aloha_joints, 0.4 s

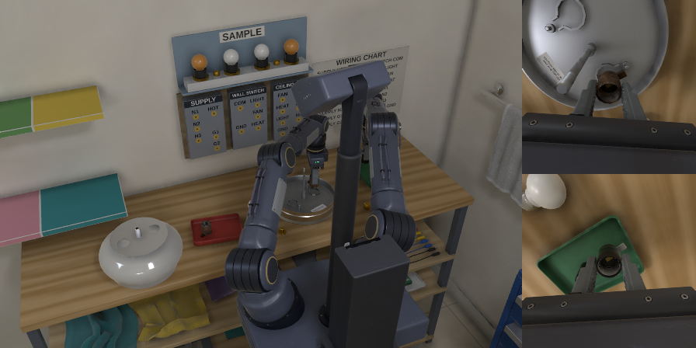R joints 12 57 -24 40 3 76 88, 618 -451 934, 1 0 -100, 92 -39 1, 33. L joints -38 79 7 34 -22 81 -59, 537 -195 945, 0 -1 -100, 96 -27 0, 33. Torso joints 533. Base. Camera -819 460 2042, 77 -26 -58, -34 -94 -3
[-0.668, 1.373, 0.114, 0.597, -0.379, 1.411, -1.033, 0.30, 0.216, 1.003, -0.427, 0.698, 0.044, 1.322, 1.531, 0.30, 0.533, 0.000, 0.000, 0.000]

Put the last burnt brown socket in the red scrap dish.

[-0.600, 1.338, 0.064, 0.446, -0.344, 1.565, -0.787, 0.24, 0.069, 0.849, -0.313, 0.967, -0.108, 1.248, 0.921, 0.25, 0.533, 0.000, 0.000, 0.000]
